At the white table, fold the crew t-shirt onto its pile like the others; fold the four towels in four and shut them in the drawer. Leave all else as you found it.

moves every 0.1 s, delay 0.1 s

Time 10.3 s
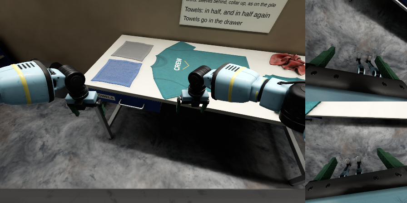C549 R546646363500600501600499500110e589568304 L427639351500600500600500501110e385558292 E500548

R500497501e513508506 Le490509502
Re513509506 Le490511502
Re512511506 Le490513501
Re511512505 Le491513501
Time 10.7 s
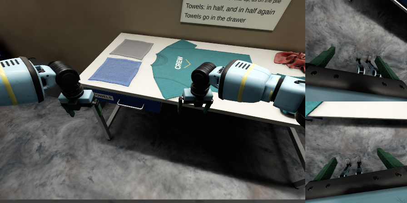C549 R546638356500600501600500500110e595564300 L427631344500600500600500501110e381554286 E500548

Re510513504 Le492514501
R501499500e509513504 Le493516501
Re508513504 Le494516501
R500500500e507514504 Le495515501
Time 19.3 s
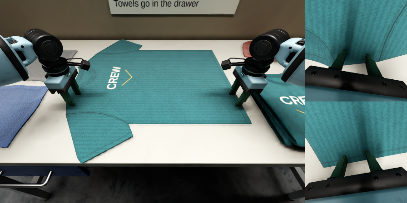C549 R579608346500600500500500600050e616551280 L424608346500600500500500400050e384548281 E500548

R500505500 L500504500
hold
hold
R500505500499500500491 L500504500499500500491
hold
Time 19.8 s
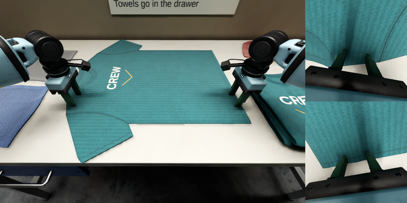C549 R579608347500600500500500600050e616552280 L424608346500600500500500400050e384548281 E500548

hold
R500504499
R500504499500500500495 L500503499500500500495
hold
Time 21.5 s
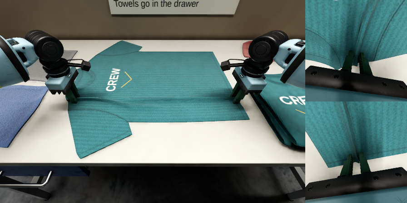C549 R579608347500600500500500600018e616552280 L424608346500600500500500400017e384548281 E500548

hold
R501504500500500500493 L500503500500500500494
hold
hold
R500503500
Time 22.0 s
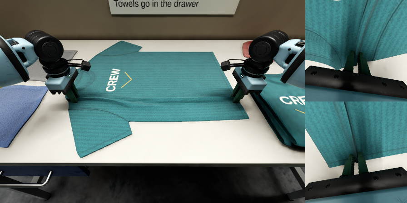C549 R579608347500600501500499600012e617552280 L424608346500600501500501400012e384548281 E500548

R500503500499500500496 L499503500499500500495
hold
hold
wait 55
R501496501500500500500 L499496501
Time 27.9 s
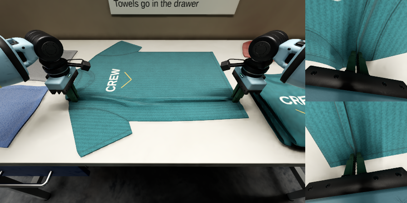C549 R579608347500600500500500600006e616552280 L424608346500600500500500400006e384548281 E500548

R501488502501500500500 L499488502501500500500
R501480504502500500495e500488501 L500480504502500500500
R501475504503500500500 L499474504503500501500
R501472505503500500500 L499471505503500500500e499485498
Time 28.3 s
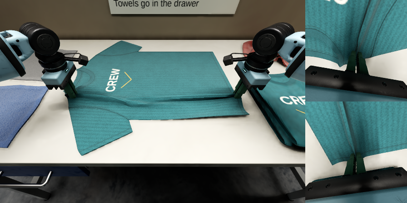C549 R579602348500600502499498600004e617549280 L424602347500600502500502400005e384546280 E500548

R501471506502500500500 L499470506503500500500e501483500
R500471507502500500500 L499471506
R500472507503500499500 L500473506502500500500
R500473508 L500473508503500500500
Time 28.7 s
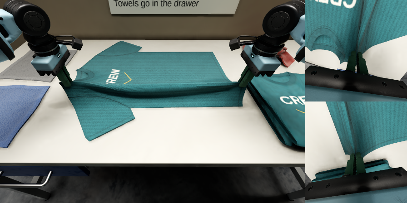C549 R579589350500600506499494600004e616544280 L423589350500600506500506400005e384540280 E500548

R500475509502500500500 L499474510503500500500
R500474511503500500500 L500474512503500500500
R501474513503501500500 L500474513503500501500
R500473515503500500500 L500473515503500501500
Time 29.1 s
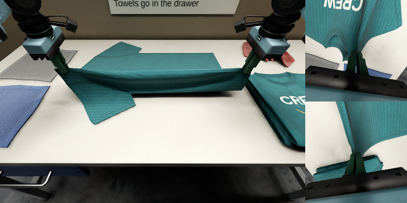C549 R579578354500600510500490600004e614539282 L423578354500599510500510401005e386536281 E500548

R500472517503500500500e486484507 L500473516503499500500
R500472518504500500500 L500472517503499500500
R500473518504500499500 L500473518503500500500
R500475518503500499500 L500474518503500500500
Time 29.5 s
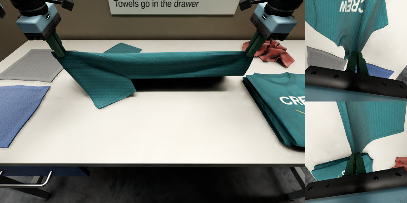C549 R579566362500599514500486599004e608534285 L423566361500599514501514401005e392531285 E500548

R500475518503500500500 L500475518503500501500
R500478516503500500500 L500477516502500501500
R500479515503500500500 L500478515502500500500
R500481514 L500481514503500500500
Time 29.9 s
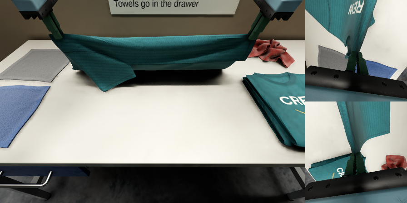C549 R579556369500598518499482598004e599528289 L423556369500598518500518402005e401526288 E500548

R500483513502501499500 L500484513
R500487510502501499500 L500487510502500500500
R500490508502500500500 L500490507
L499494504501500501500
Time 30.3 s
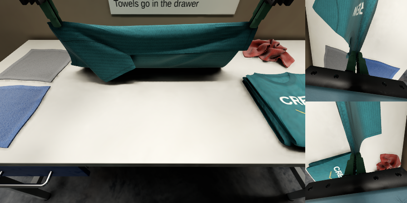C549 R579550374500598520500480598004e590524292 L423549373500598520500520402005e410522291 E500548

R500498501
hold
hold
L500500500
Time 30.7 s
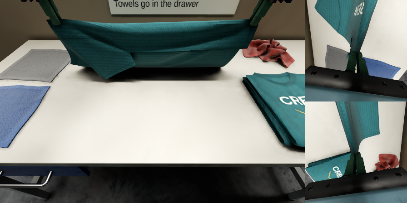C549 R579548374500598521500479598004e588523292 L423548374500598521500521402005e412521291 E500548

hold
hold
R501502499 L500502498
R501506495 L500506495
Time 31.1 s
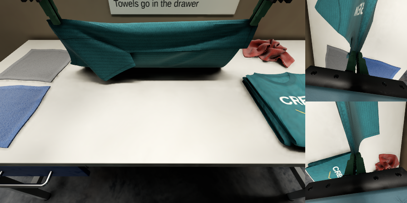C549 R579549374500598521500479598004e588523292 L423548374500598521500521402005e412521291 E500548

R500510492501500500500 L500510492e480505493
R500513490 L500513489501500500500e475504492
R500515488e525508489 L499515488
R500516486501500500500 L499517487501500499500
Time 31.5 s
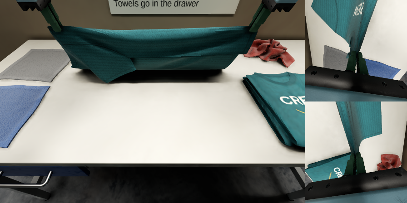C549 R579553371500598522500478598004e596526290 L423553370499598522500522402005e404523289 E500548

R501517485 L500518486
R501519485 L500519484501500500500
R500519485501500501500 L500519485
R500519484 L500519485501500500500
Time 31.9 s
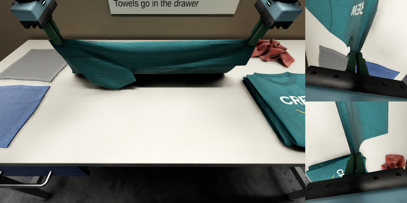C549 R579561364500597523500477597004e606530285 L423561364500597524500524403005e393527284 E500548

R501518484501500500500 L500519483
R500519483501500500500 L500518482501500500500
R500520482502500500500 L499520482501500500500
R501521480 L499521481502500500500e482508487
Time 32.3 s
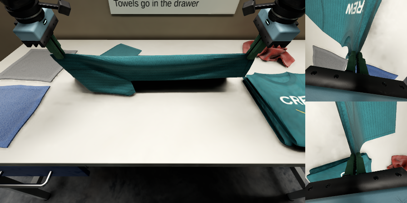C549 R579569357500597525500475597004e615535280 L423569357499597525500525403005e385532280 E500548

R501521479502500500500 L500522479e481507484
R500521478 L500522478501500499500
R500522478502500500500 L500522478501500499500
R500521478 L500521478502500500500
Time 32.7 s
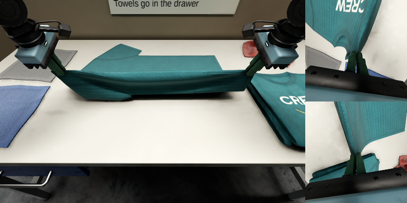C549 R579579348500596528499472596004e623540273 L423579348500596528500528404005e377536274 E500548

R501520478502500500500e515504482 L500520478502500500500
R501519478502500500500e514503482 L499519478502500500500
R500518479502500500500e513507483 L499518478502500500500
R500518479502500500500 L500518478502500500500
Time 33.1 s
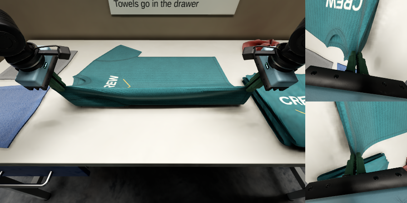C549 R579588339500595531500469595004e629543266 L423588338500595531500531405005e371540267 E500548

R500516479503500500500 L500516480503500500500
R500515479503500500500 L500515480503500500500
R500515479503500500500 L500515479502500500500
R501515480503500500500 L500514479503500500500
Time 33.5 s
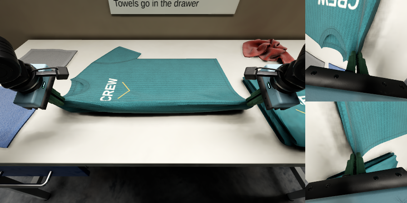C549 R579595330500594535499465594004e634547259 L423595329500594535501535406005e366543261 E500548

R501513481503500500500 L500514480503500500500
R500511481502500500500 L499512481502500500500
R500510481502500500500 L499510482502500500500
R500509482503500500500 L500509482503500500500
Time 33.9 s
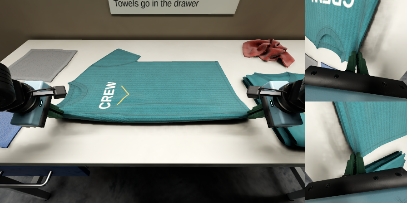C549 R579600321500592539499461592004e638549252 L423600321500592539501539408005e362546254 E500548

R501508483503500500500 L500508482503500500500
R501508482503500500500 L500507482502500500500
R500507483 L500506484502500500500
R500506485502500500500 L500506485502500500500
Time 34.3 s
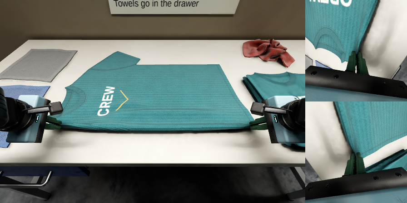C549 R579604313500590543499457590004e641550245 L423603313500590543500543410005e359548249 E500548

R500505488502500500500 L500506487502500500500
R501503490502500500500 L500504490502500500500
R500502494 L500502494
R500501497 L499501497
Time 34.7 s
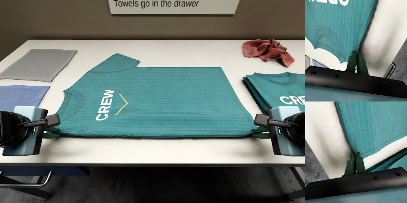C549 R579605308500589545499455589004e642551241 L424606308500589545500545411005e358549244 E500548

hold
L500500500
Le500497501
hold
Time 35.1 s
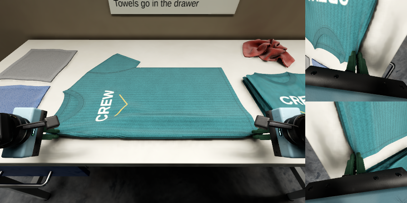C549 R579606308500589545499455589004e642551240 L423606308500589545500545411005e358549244 E500548

hold
R500500500500500500510 L500500500500500500507
R500499499500500500520 L500499499500500500519
L500498498
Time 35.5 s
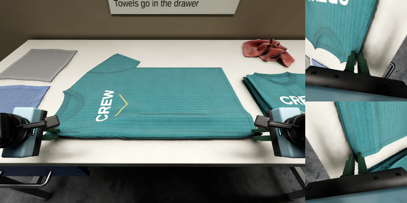C549 R579606308500589545499455589017e642551240 L423606308500589545500545411016e358549244 E500548

R500497498500500500504 L500497498500500500504
R500494496 L500494496499500500500
R500490495499500500504 L500490495498500500504
R500486494497500500500 L500486494497500500500
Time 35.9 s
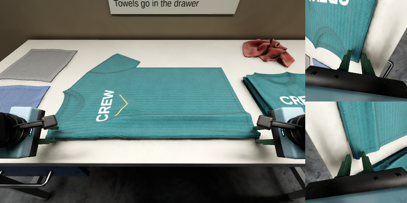C549 R579604307500589545499455589032e643550239 L423604306500590544500544410031e357548243 E500548

R500483493496500500503 L500483494496500500504
R500483495495500500500 L499484495496500500500
R500486497495500500503 L499486497495500500500
R500490503494500500500 L500490503494500500500
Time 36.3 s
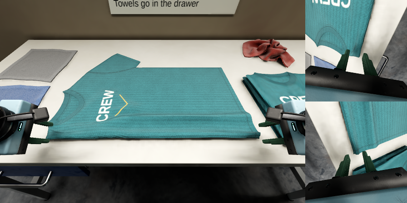C549 R579597304500592539499461592038e643548239 L423597304500592539501539408035e357546243 E500548

R500493509493500500500e495494516 L501493509493500500505
R500494517492500500500 L500495517492500500500
R500495524491500500505 L500495524491500501500
R500496530490500500500 L500495530490500501500e514490530
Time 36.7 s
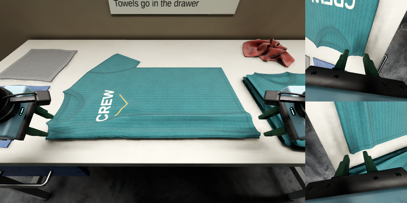C549 R579593309500596529500471596042e641546245 L423593309500596529501529404040e359544248 E500548

R499496534489500500500 L500496534489500500505
R499496535489500500500 L500496535489500500500
R500496535490500500505 L500497535490500500500
R500497533491500500500e479494530 L500497533491500500500
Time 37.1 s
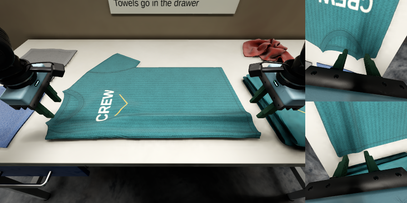C549 R579591324500599512499488599047e633545260 L423591323500599512500512401045e367541261 E500548

R500498529492500499500 L500498529492500500505
R500498523494500499500 L500498523494500500500
R500499517496500500500 L500499517496500500500
R500499509 L500499509
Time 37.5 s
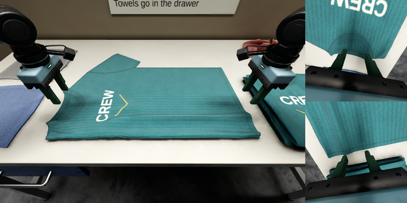C549 R579591335500600501499499600048e624544272 L423591335501600501500501400050e376540273 E500548

R500500503500501500503
L500499500500500501500
hold
hold
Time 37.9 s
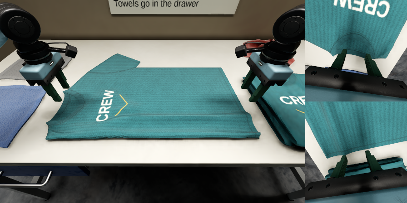C549 R579590337500600500500500600051e622544274 L423590337500600500500500400050e378540275 E500548

hold
hold
B504500500
B516500500
B532500500
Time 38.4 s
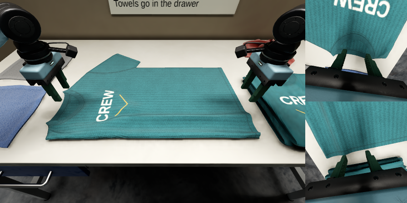C549 R579590337500600500500500600051e622544275 L423590337500600500500500400050e378540275 E500548

B545500500
B550500500
B546500501
B534500501
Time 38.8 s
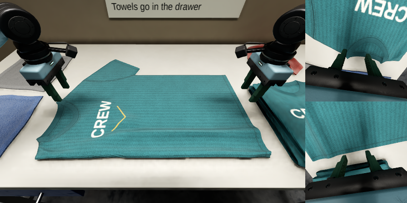C549 R579591337500600500500500600051e623544274 L423590336500600500500500400050e378540274 E500548

B518500500
hold
hold
hold
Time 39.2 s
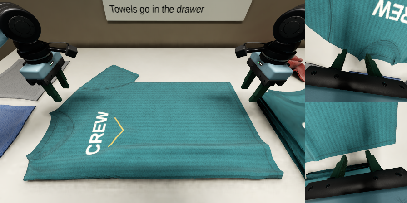C549 R579591337500600500500500600051e622544274 L423591336500600500500500400050e378540274 E500548

hold
hold
hold
hold
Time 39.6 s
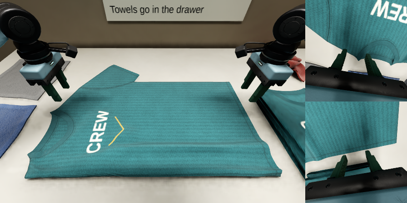C549 R579591337500600500500500600051e622544274 L423590336500600500500500400050e378540275 E500548

R500504504 L500504504
R499509510 L500510509
R499514514 L500514514
R498516516 L500516516
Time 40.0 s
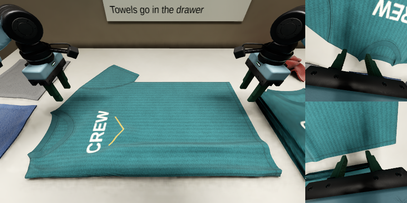C549 R579592339500600500500500600051e621545275 L423592338500600500500500400050e379541276 E500548

R498517516 L500517516
R499517516 L501517515
R500515512 L500515512
R499513508 L500514508
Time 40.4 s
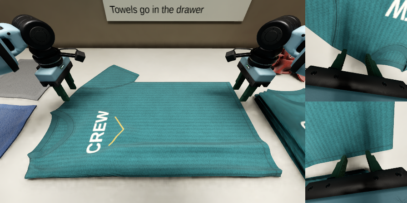C549 R579599346500600500500500600051e617548280 L423599345500600500500500400050e383544280 E500548

R499511504 L500512503
R500509501 L501509501
R500509500 L500508500
R500508500 L500508500
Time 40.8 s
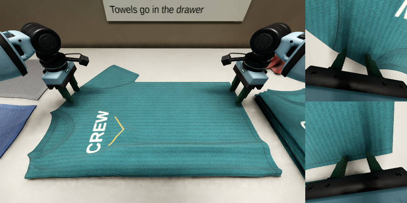C549 R578604348500600500500500600051e615550281 L423605347500600500500500400050e384547281 E500548

R500507500 L500508500
R500506500 L500506500
R500505500 L500505500
R500503500 L500504500
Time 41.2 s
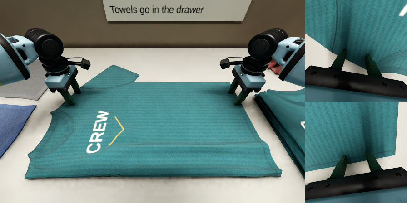C549 R578608348500600500500500600051e615551281 L423608347500600500500500400050e385548281 E500548

R500503500
hold
hold
R500503498499499500492 L500502499500500500492
R500503497499499500490 L500502498500500500490
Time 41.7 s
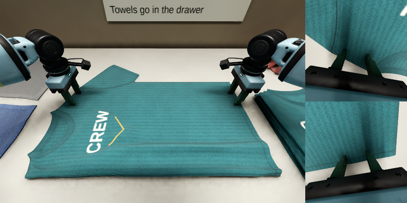C549 R578608348500600500500500600051e615552281 L423608347500600500500500400050e385548282 E500548

R500503497500500500494 L500502497
R500503497500500500490 L500502496
R500503497 L500502496500500500490e498497499
R500503497499500500496e502497498 L500502497500500500490
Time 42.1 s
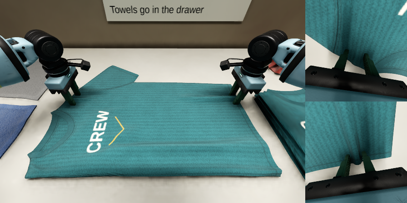C549 R578608347500600501499499600031e616552280 L423608346500600500500500400040e384548281 E500548

R501502496 L499502497499499500490
R501503496500501500494 L499502497499499500490
R501503496 L499502497500500500500
R501502497499500500494 L499502497500500500495
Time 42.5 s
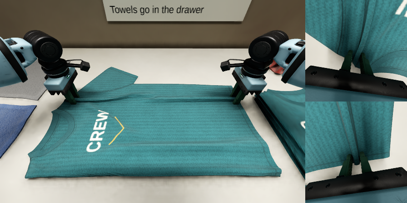C549 R578608346500600501499499600021e617551280 L424608345500600500501500400021e383547280 E500548

R500502497 L500502497
R500503497499500500495 L500502497500500500494
R500503496 L500502497
R501502496500500499496 L499502497499500500497
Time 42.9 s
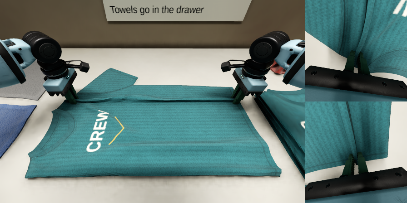C549 R578608345500600500500500600011e618551279 L424608344500600501501501400010e382547279 E500548

R501502497 L499502496
R501503497
L500502497
R501502497 L500502496
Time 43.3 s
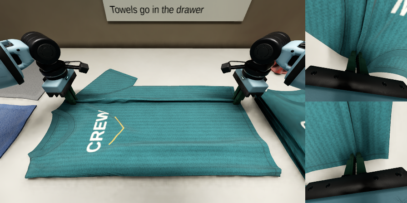C549 R578608344500600501499499600005e618551278 L424608343500600500500500400005e381547279 E500548

R501502497
hold
hold
hold
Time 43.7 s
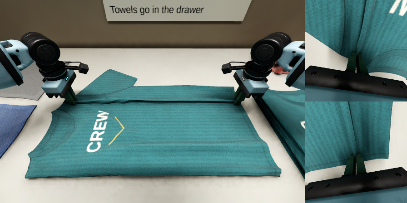C549 R578608343500600501499499600005e619551278 L424608342500600500500500400005e381547278 E500548

hold
R500495496500500500500 L499495496501500500500
R500487492501500500500 L499486492
R501477489502500500500 L499477489502500500495
R501472487502500500500 L499473487502500500500
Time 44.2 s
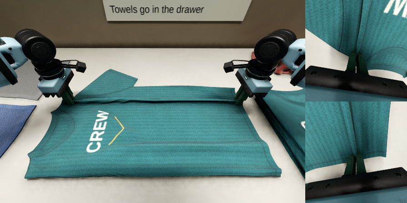C549 R578604340500600502499498600005e620550276 L423604340500600501500501400004e379546277 E500548

R501469486502500500500 L499470486503500500500
R501468485503500500500 L500467484503500500500e489485487
R500467483503500500500 L500466483503500500500
R501467482503500500500 L500467482503500500500
